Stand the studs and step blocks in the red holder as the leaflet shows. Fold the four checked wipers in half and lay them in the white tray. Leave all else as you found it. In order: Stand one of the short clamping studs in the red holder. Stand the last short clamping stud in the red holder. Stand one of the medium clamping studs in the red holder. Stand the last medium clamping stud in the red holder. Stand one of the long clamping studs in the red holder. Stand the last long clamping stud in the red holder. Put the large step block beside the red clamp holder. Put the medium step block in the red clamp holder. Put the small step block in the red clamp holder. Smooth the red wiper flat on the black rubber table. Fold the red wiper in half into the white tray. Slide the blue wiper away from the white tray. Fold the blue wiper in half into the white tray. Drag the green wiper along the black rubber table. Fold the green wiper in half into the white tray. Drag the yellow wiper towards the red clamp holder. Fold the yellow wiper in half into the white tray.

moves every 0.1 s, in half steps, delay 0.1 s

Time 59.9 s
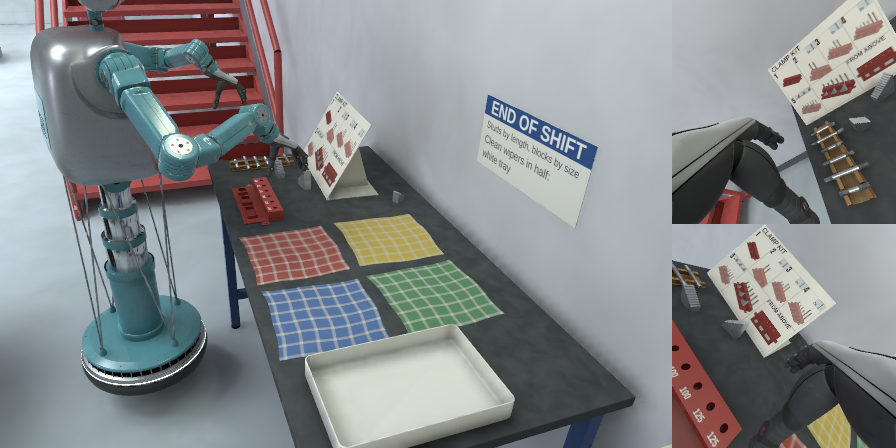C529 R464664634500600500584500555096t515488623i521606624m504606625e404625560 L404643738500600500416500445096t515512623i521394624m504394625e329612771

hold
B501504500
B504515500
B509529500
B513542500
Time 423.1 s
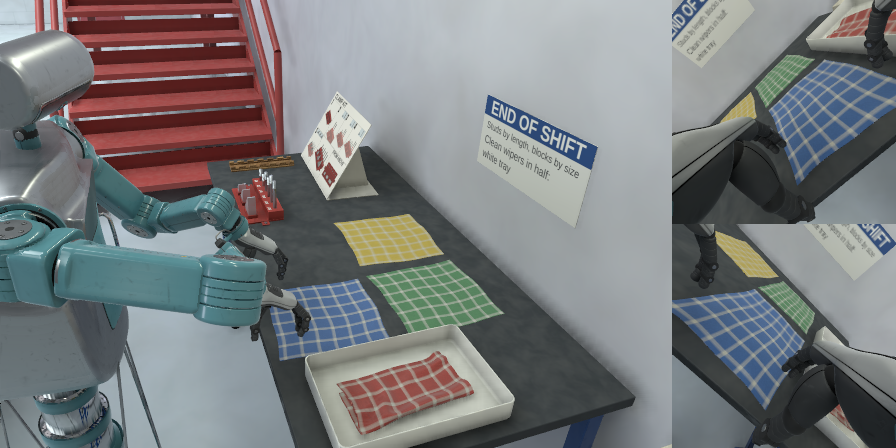C529 R473690471495600498594505533083t515498625i521596626m504596626e467608399 L458690522494600497406494467083t515502624i522405625m504404625e379664552

R494532500 L500532500
R497524500 L500526500
R500520500 L500520500
R501518499 L500518500
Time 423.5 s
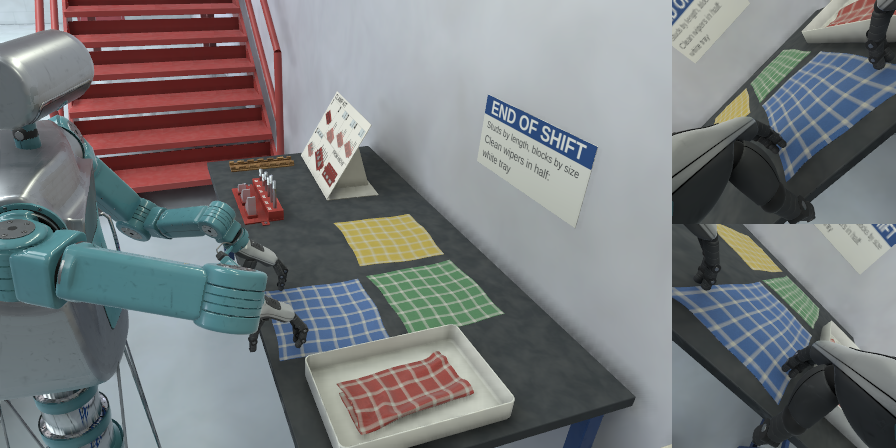C529 R472697471494600498594506533083t515498625i521596626m504596626e466613401 L458697522494600498406494467083t515502624i522405625m504404625e376666551

R500514500 L500514500
R500510500 L500510500
L500504500
hold
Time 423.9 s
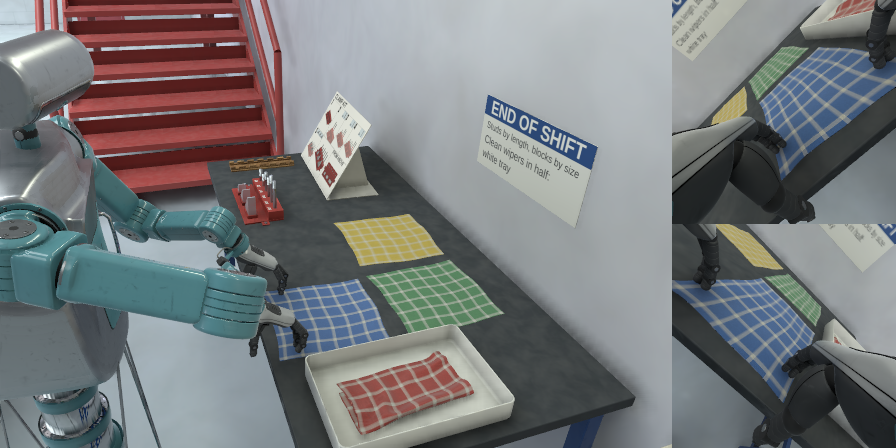C529 R472700471494600498594506533083t515498625i521596626m504596626e466615401 L458700522494600497406494467083t515502624i522405625m504404625e375666551

hold
R500500500 L500502500
R500502500
R500504500 L500504500
R500506500 L500506500
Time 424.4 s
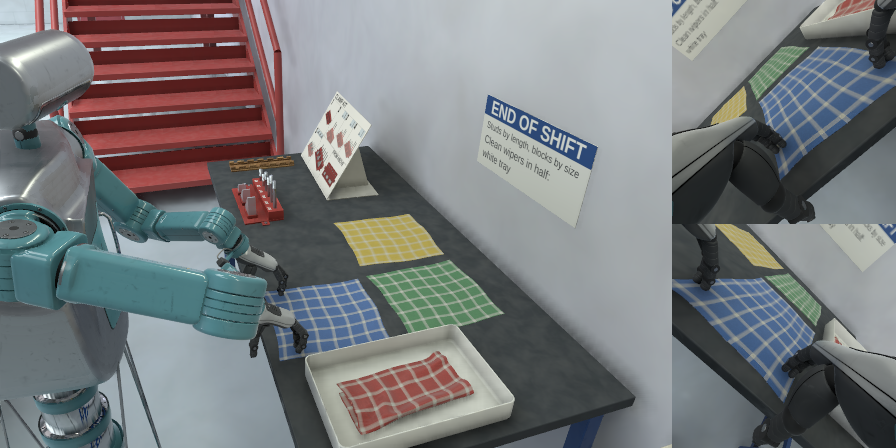C529 R472700471494600498594506532083t515498625i521596626m504596626e466615401 L458701522494600497406494467083t515502624i522405625m504404625e375666551

R500506500 L500506500
L499506501
R499504501
Rm500501500 L500506500501500501500
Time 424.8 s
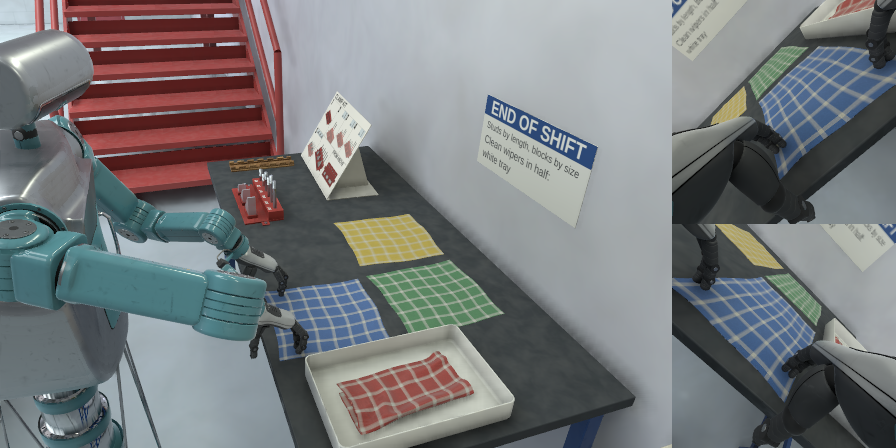C529 R472701471495600499594505532083t515498625i521596626m504595625e466616401 L458701522495600498406494467082t515502624i522405625m504404625e375666551

R497504500 L497504500
R496504498499498501500 L496504498
R492504497 L490504498
R487504495 L485504495
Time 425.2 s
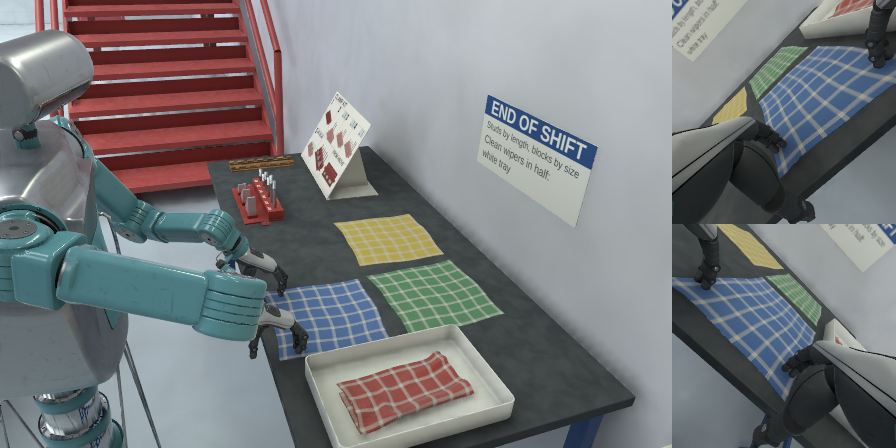C529 R472701471495600498594505533084t515498625i521596626m504597625e465616401 L458701522495600499406495467083t515502624i522405625m504403625e375666551

R483504494m501499500 L478504493m500502501
R479504492m501497500 L473504492
R478504491 L472504490m500505501
R479504492m500495501 L472506490m500506501
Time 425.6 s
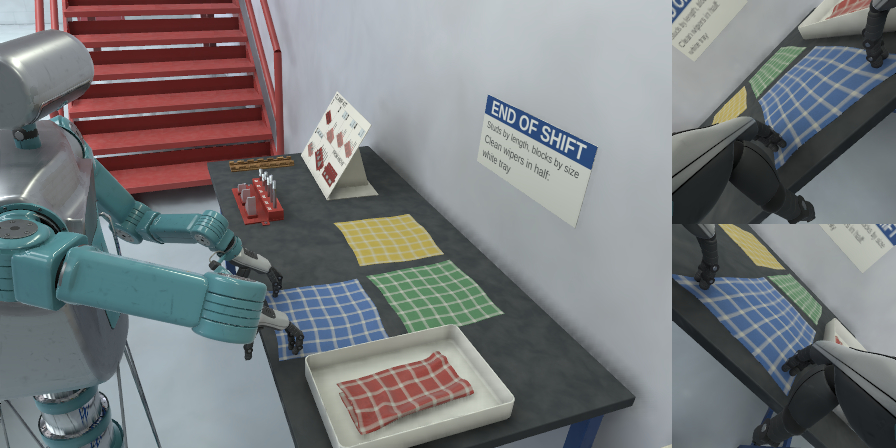C529 R469701470495600498594505533085t515498625i521596626m504600625e465616401 L454701521495600499406495467085t515502624i522405625m504400625e372667551

R479504492m500494501 L472504490m500507500
R478504491 L472504490m500508500
R478504491m500492501 L473504492m500508500
R478504491 L473504492
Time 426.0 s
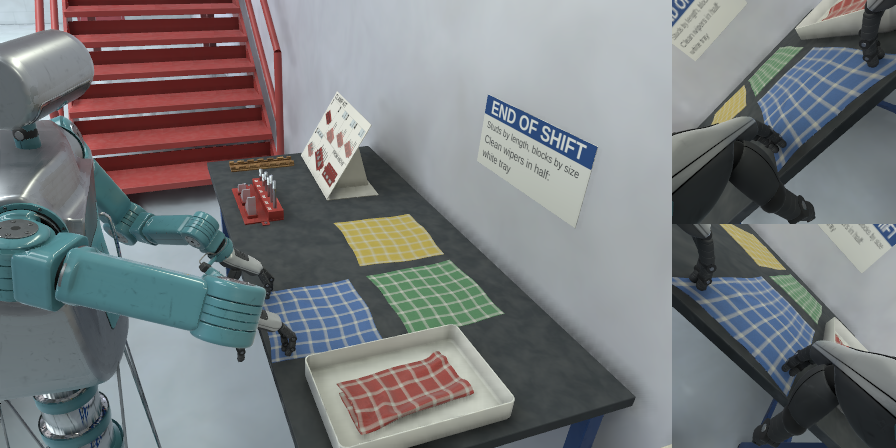C529 R465701469496600498594505533085t515498625i521596626m504599625e465618400 L449701519495600499406495467083t515502624i522405625m504403625e368668551

R478504491m500492500 L473504492m500506501
R478504491 L475504490
R480504493 L478504491
R485504495 L483506494
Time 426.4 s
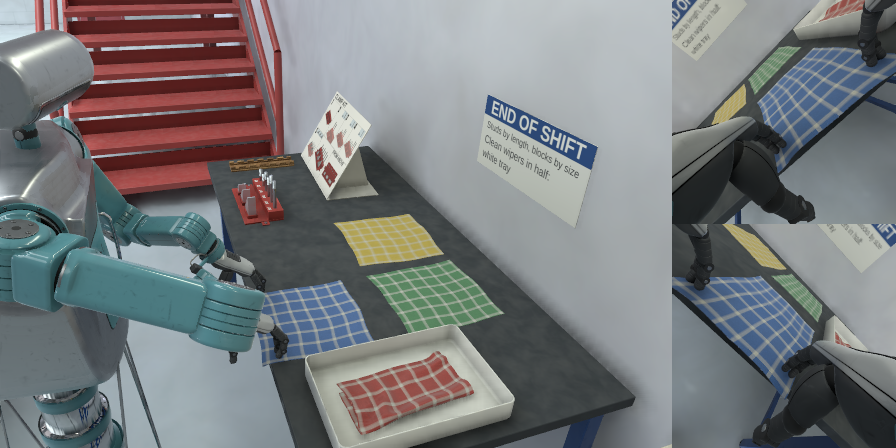C529 R461701467495600498594505533083t515498625i521596626m504595625e465619399 L444701517495600499406495467082t515502624i522405625m504405625e365669551

L489506497
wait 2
Rm500497501
hold
Lm501505500
Rm500497500
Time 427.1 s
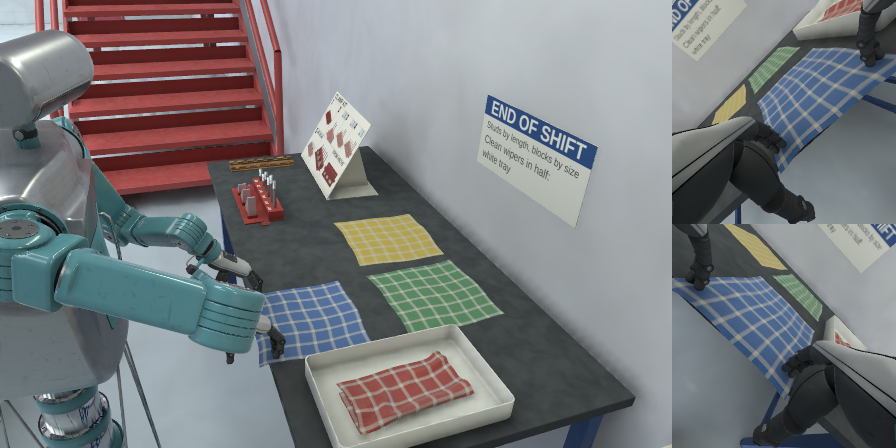C529 R460701467495600498594505533083t515498625i521596626m504595625e465619399 L443701517496600499406495467083t515502624i522405625m504404625e363669551

L494506500
R496506498m499498500 L492504497
R494504497 L490504495m500505500
R493504495 L490506495
L489506497
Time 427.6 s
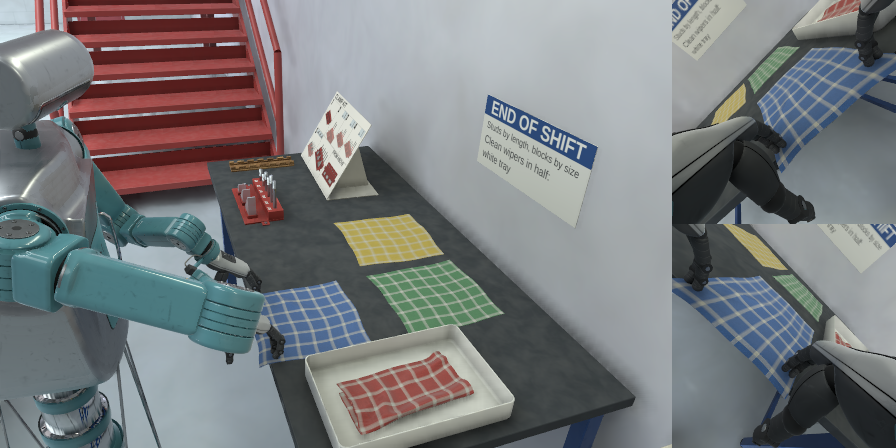C529 R459701467495600498594505533083t515498625i521596626m504596625e465619399 L442701516495600499406495467082t515502624i522405625m505404625e363669551

R494506497 L489504497
Rm500497501 Lm499505500
R494504497
L496506498
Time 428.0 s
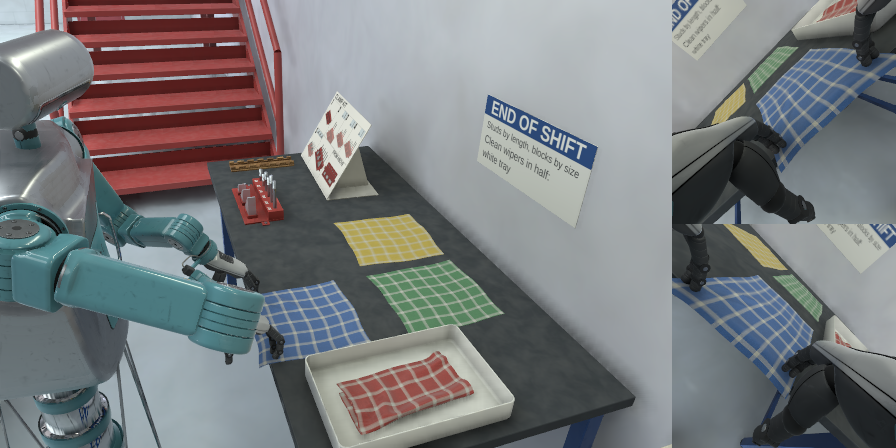C529 R459701467496600498594505533084t515498625i521596626m504597625e465620399 L440701516495600498406495467082t515502624i522405625m504405625e362669551

Lm500504501
hold
Rm501495500 Lm500504501
hold
Rm501494500
Rm500498500 L497504500t500499500i500501500m500503500
R497500497t500505500i500497500 L497500500m500504500
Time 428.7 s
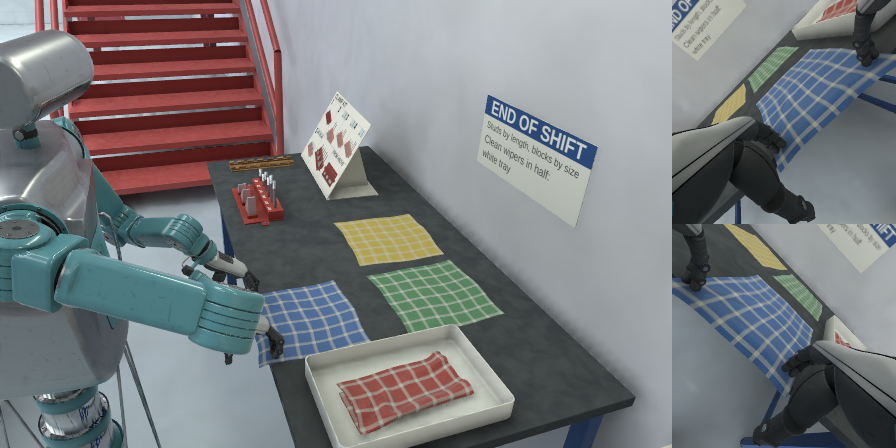C529 R459701467496600498594505533084t515498625i521596626m504597625e464620399 L440701516496600499406495467082t515502624i522405625m504404625e362669551

R497498497500502500500t500501500i500499500m500497500 L497498500500500500500t500498500m500501500
R499494499502502496500t500501500m500498500 L499494501500500494500t500494501i499504501m500503501
R500494500505500490500t500506500i500496500m500496500 L500494500503502489500t500497500i500503500m500502500
R500498500506500483500t500503500i500496500m500496500 L500498500505502482500t500497500i500502500m500501500
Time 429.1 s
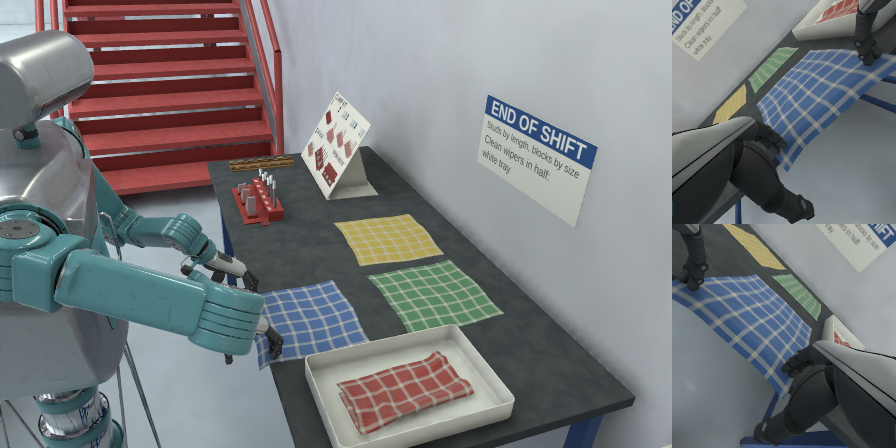C529 R459701466497600499595504532080t515500625i521594626m504595625e464620399 L440701516497600499406497467078t515500624i521406625m504406625e361669551

R500506500508502476500t500503500i500498500m500498500 L500504500508500476500t500494500i500504500m500502499
R499510501510500472500i500499500m500498500 L500510500510498472500t500498500i500503500m500503500
R499512501510500469500m500499500e492532518 L501512501511500471500t500497500m500502500
R500512500510500469500t500505500i500497500m500498500e488538516 L500512500510500469500m500502501
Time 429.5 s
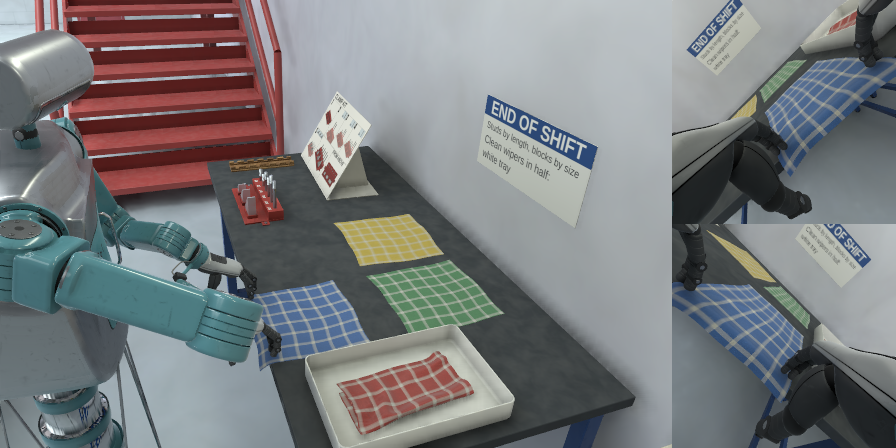C529 R459701467512599504594487532073t516504625i521591626m504592625e463625400 L441701516513599504406513467069t515494625i521411626m504409625e355670552

R499512501510500469500t499500500i500499500m500498500e481550503 L501512501510500469500t500499500m500501500
R499512499510500469500t500503500i500496500m500495500e475556493 L501512501510500469500t500495500i500504500m500503500
R500512500510500469500t500503500i500496500m500495500e472556493 L503512500511500471500t500499500i500502500m500502500
R501512501511500471500t500502500m500495500e471554494 L503512500511500471500i500501500m500501500
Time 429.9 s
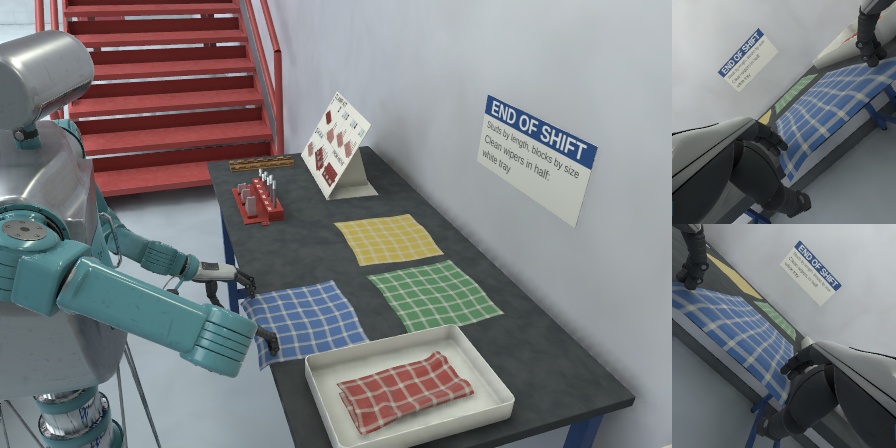C529 R460703467534593511588464530068t515506625i521589626m504589625e459634401 L442703517534593512412536469066t515493625i521412626m504411625e347670551

R501512501511500471500t500503500i500496500m500496500e469552493 L503510500510500469500t500495500i500503500m500503500
R503510500510500469500t500503500e468548494 L501510501510500469500t500499500i500502500m500502500
R503510500510500469500i500496500m500497500e465546494 L504510502510500469500t500496500i500505500m500505500
R501510501510500469500t500503500e465544494 L506510503511500471500t500501500i500500499m500501500
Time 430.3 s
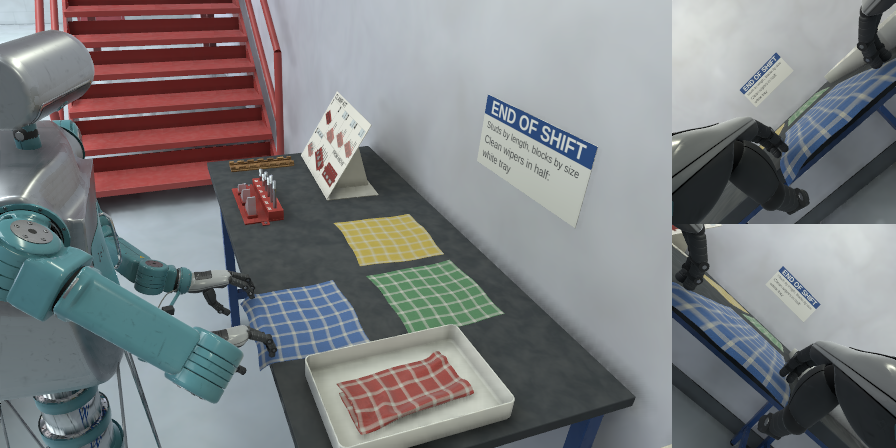C529 R461705467553583518579444527060t515509625i521584626m504583625e453645400 L443705517553583518422556473059t515489625i521416626m504414625e342671549

R503510500511500471500t500503500i500496500m500497500e465542497 L506510503511500471500t500496500i500503500m500501500
R504508502511500471500t500503500e465540497 L504508502510500469500t500499500m500502500
R504508502510500472500t500501500m500499500e465536497 L504508502508500471500t500498500m500501500
R503506503508500473500t500507499i500495499m500497499e466532499 L506506500510500475500t500492499i500506499m500504499
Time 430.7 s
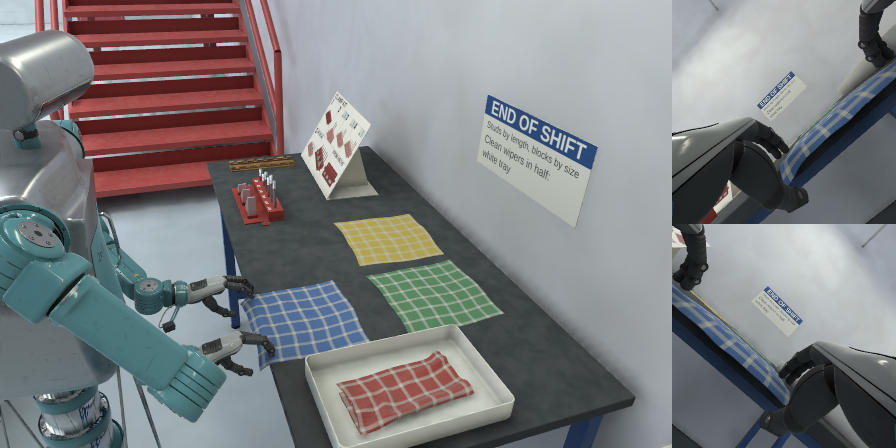C529 R463707468571566524562425521052t515513625i521579626m505580625e444656399 L445707518571565525438576478054t515487625i521419625m504417625e342672546

R501506501507500480500t500501500i500499500m500499500e470526497 L506504503507500480500t500499500i500502500m500504500
R503504500505500487500i500501500 L504502502503500486500t500495500i500504500m500503500
R501502499503500492500 L500502500502500493500t500503500i500498500
Rt500499500e493506495 Lt500502500
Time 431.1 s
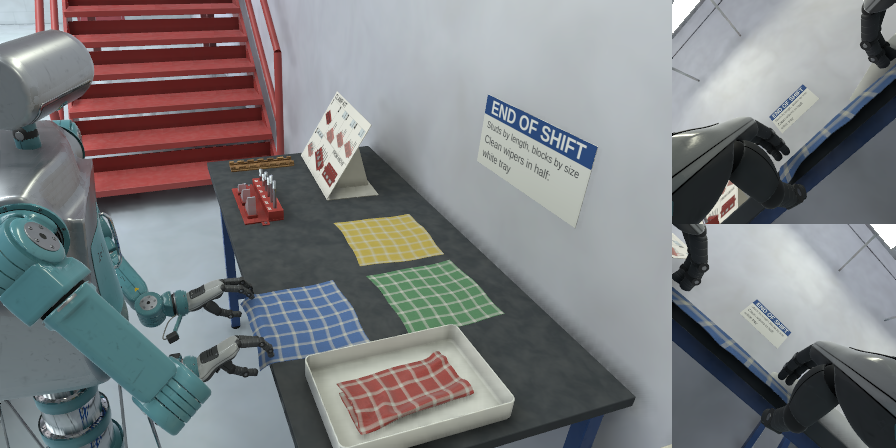C529 R464707468579555527552416517049t515515625i521578625m505579625e440659399 L446707518579555527449584482046t515483625i521423625m504420625e345673545

Li500498500
R500502500
hold
hold
hold
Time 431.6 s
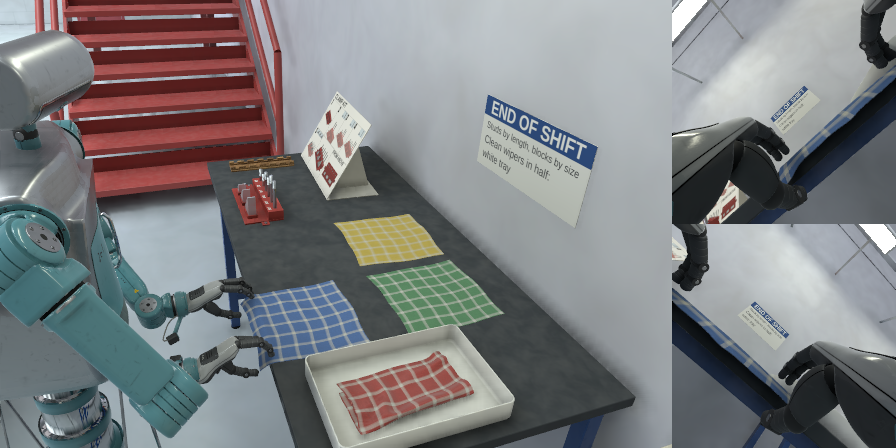C529 R463707468580554527551416517050t515514625i521579625m505579625e439660398 L446707518579554527449584482050t515485624i521421625m504420625e345673545

R504498502 L504500502501500499500
R508496503500498500500e499500493 L510500502
R513492505e498500489 L514498503
R515492505500498497500t500501500i500499500e499500490 L518496505501500499500t500499500
R518492508m500499500 L520496507i500501500m500501500
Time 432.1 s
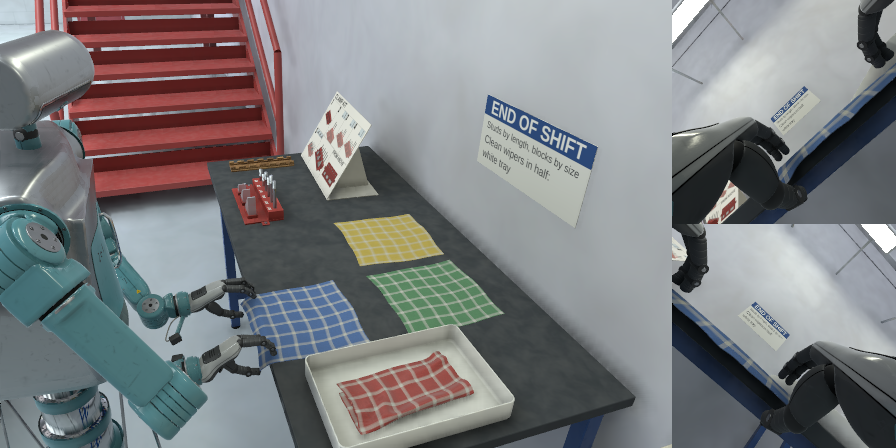C529 R465707469580554527551416518050t515514625i521579625m505579625e439660397 L448707519580554528449584483050t515485624i521421625m504420625e346673545

R517492506t500503500i500497500m500497500 L517496506t500497500i500503500m500503500
R511488503i500498500m500499500 L511492503i500502500m500501500
R504486502t500508499i500495500m500498500 L503486500t500492499i500504500m500502500
R497486500t500504500m500496500 L496482498t500496500i500504500m500504500
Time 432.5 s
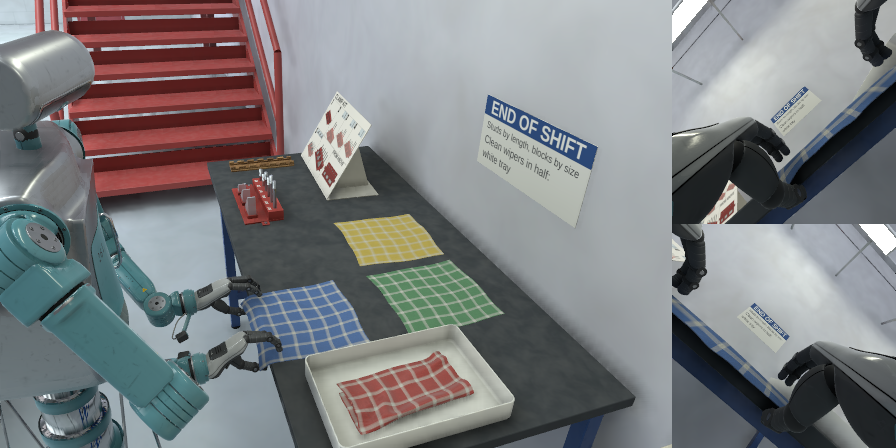C529 R468704470580553528550415518046t515516625i521577625m505577625e440659397 L451706520580553528450585483046t515483624i521423625m504422625e348673545

R494488497i500498500m500498500e496500490 L492482497i500502500m500502500
R493488498t500507499i500495499m500496499e495500488 L492482497t500494499i500505499m500504499
R494488500t500504500i500496500m500496500 L493482498t500497500i500504500m500504500
R497488500 L499486501t500497500i500504500m500505500
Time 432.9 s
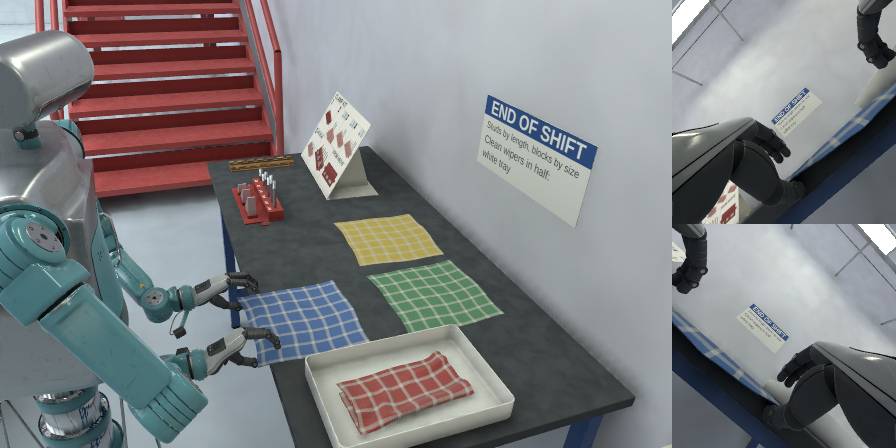C529 R467702470580553528550415518038t515521624i521573625m505574625e439659395 L450702519580553528450585483037t515478624i521426625m504425625e346672546

R501490499t500498500i500501500m500499500 L504492502t500502501i500499501m500501501
Rt500505499i500497499m500499500 L504494502t500495500i500502500m500501500
Rt499500500i500499500m499498500 Lt500499500i500501500m500502500
Rt500503500i500498500m500499500 Lt500496499i500504499
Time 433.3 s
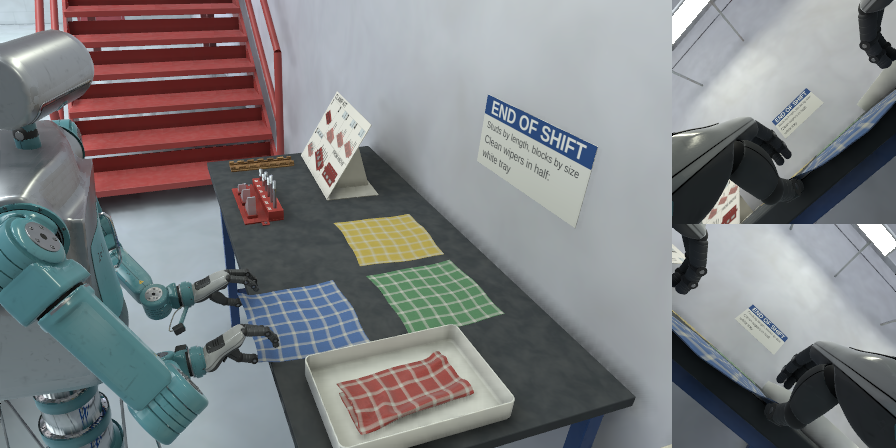C529 R467700470580553528550415518030t515526624i521569625m505571625e440658394 L450700519580553528450585483030t515475624i521430625m504429625e346672546

Rt500506499i500496500m500498500 Lt500502500i500501500
Rt500499500i500501500m500499500
hold
Li500499500
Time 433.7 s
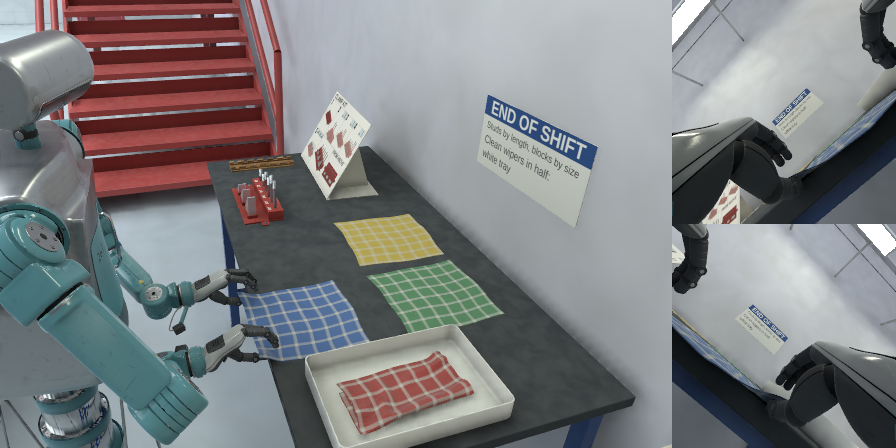C529 R467700470580553528550415518024t515529624i521566625m504569625e440658394 L450700519580553528450585483028t515475624i521431625m504431625e346672546

hold
hold
Rt500502500i500498500m500498500 L499502499t500498500i500502500m500502500
R499502501i500499500m500499500 Lt500497500i500502500m500501500
R497504500t501507499i500496500m500498500 L499502499t500498500i500501500m500502500
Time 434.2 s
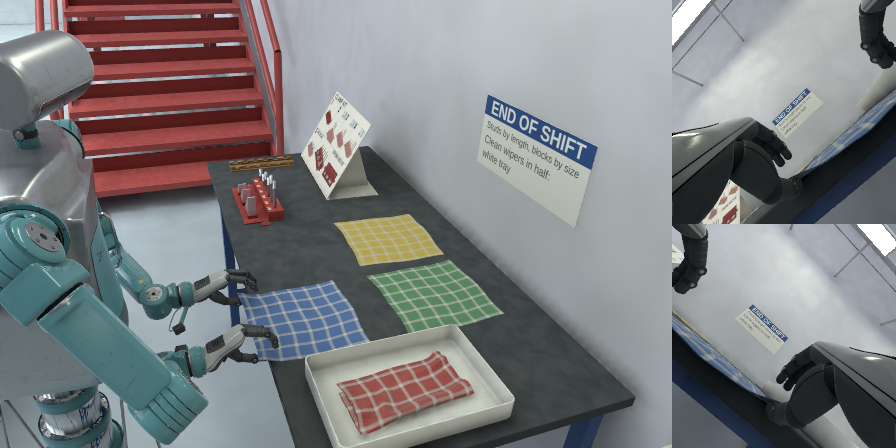C529 R467700470580553528550415518027t515526624i521568625m504568625e440658394 L450700519580553528450585483027t515474624i521432625m504432625e346672546

Rt500503500m500496500 L497504500t500496500i500504500m500505500
R499504499t500503500i500496500 Lt500496500
R497504500i500496500m500496500 L497504500t500496500i500504500m500505500
R496504498t500502500i500496500m500496500 L496504498t500496500i500504500m500505500
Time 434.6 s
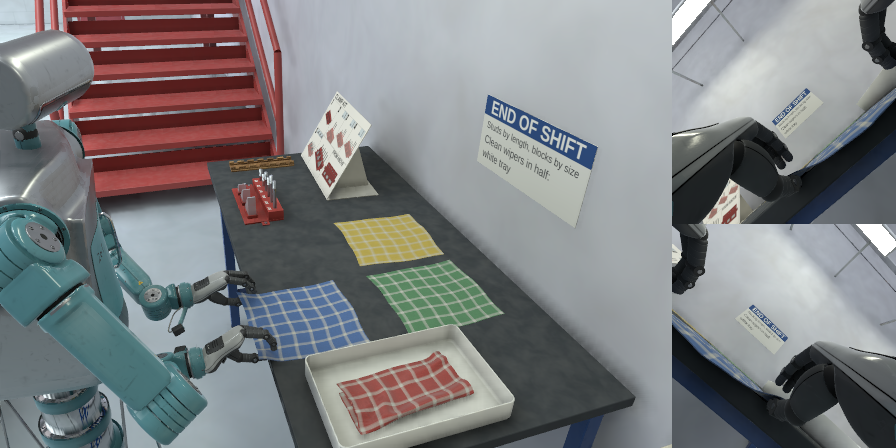C529 R467701470580553528550415518019t515530624i521564625m504564625e439659394 L449701519580553528450585483019t516470624i521436625m505437625e345672546

R496504498t500502500i500496500m500496500 L496504498t500496500i500504500m500505500
R497504497t500503500i500496500m500496500 L499504499t499496500i500504500m500505500
R497504500i500496500m500496500 L499504499t499496500i500505500m500505500
R497504500t500503500i500496500m500496500 L499504499t500496500i500504500m500505500
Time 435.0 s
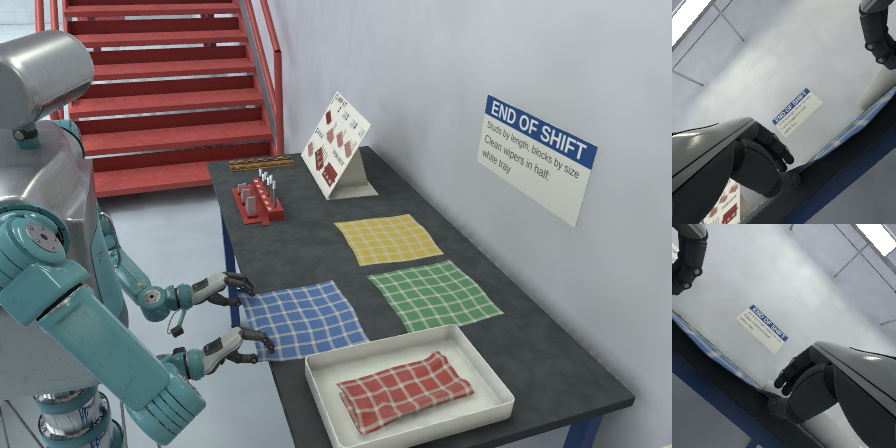C529 R466702469580553528550415518012t516533624i521559625m504559625e439659394 L449702519580553528450585483009t515466624i521441625m505443625e345672546

R497504500t500503500i500496500m500496500 L496504498t500496500i500505500m500505500
R497504500i500495500m500496500 Lt500496500i500505500m500505500
Rt499503500i500495500m500495500 L499502499t500496500i500505500m500505500
Rt499503500i500495500m500495500 L500502500t500495500i500505500m500505500
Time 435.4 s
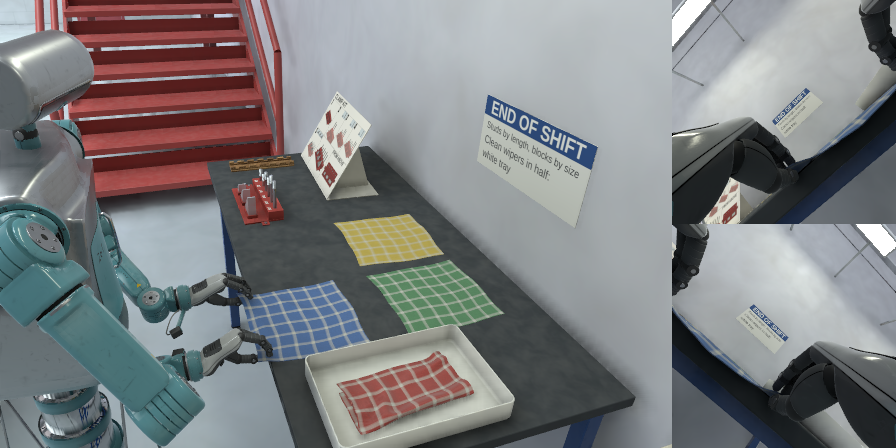C529 R465702469580553528550415518004t515536624i521554625m504554625e438660394 L448702519580553528450585483000t515461624i521446626m505449626e345672546

R500500500t500503500i500495499m500495500 Lt500495500i500506500m500505500
Rt500504500i500495499m500495500 Lt500493499i500506498
Rt500505500i500495499m500495500 Lt500494499i500504499m500502499
Rt500502500i500497500m500498499 Lt500489496i499508497m500504497
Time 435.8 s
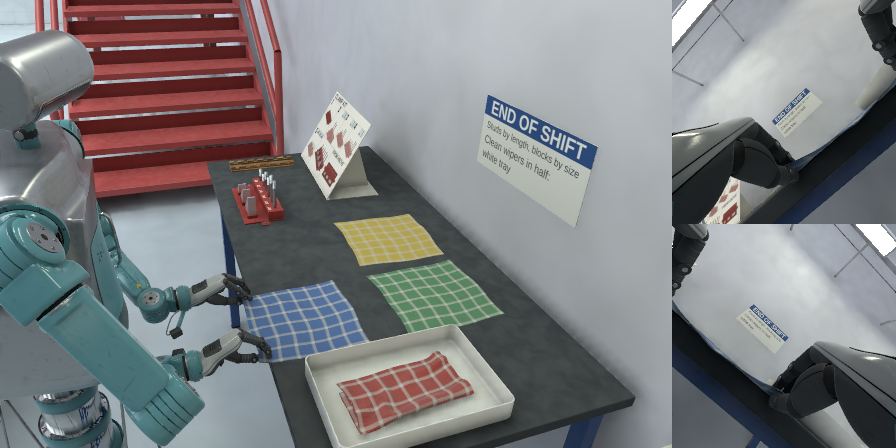C529 R465702469580553528550415518000t515536625i521552626m504551627e438660394 L448702519580553528450585483000t515462626i521449626m504452627e345672546

Rt501510497i500494498m500495497 Lt501482494i499511496m500506497
Rt501517495i499489496m501492496 Lt501479492i498514494m500507496
Rt502520493i499488495m501491496
hold
Lt502481493
